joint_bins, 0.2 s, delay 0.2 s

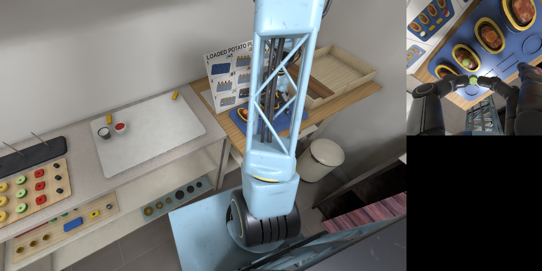R joints 11 26 -32 116 20 43 74, 514 -337 108, 0 0 -100, -61 -79 0, 14, tips 0 -22 158, 30 100 174, 0 16 160, -30 100 173. Torso joints 481. Camera 7 178 762, 54 -20 -82, -35 -94 0

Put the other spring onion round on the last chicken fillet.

134 141 122 108 135 139 148 1 128 128 128 128 128 128 128 128 128 128 128 128 128
